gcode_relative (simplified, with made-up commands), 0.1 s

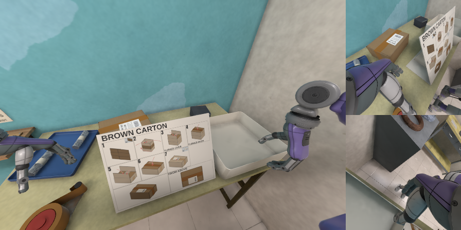R 313 -398 193, 42 23 -88, -90 -6 -44, 60, tips 15 9 124, 21 84 125, 4 84 125, -13 85 121. L 371 310 201, -50 -25 -83, -84 40 38, 96, tips 15 12 123, 21 -105 124, 4 -103 126, -12 -103 123. Base. Camera 132 -16 547, 78 -15 -60, -19 -98 0

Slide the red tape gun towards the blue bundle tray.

T1 G91 G1 X0.0 Y0.0 Z0.0 A0.0 B0.0 C0.0 S60.5
